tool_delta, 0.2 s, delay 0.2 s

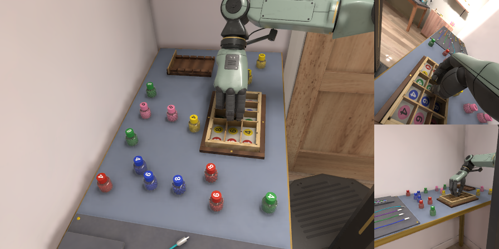R 90 528 565, -2 100 -9, -21 -9 -97, 12, tips 19 41 149, 31 73 150, 8 71 150, -13 48 80. Base. Camera 574, -6 71 70, 100 8 0

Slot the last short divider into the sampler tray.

R472475460500499516493t500501500i500499501m500500501r500500500 B500500500
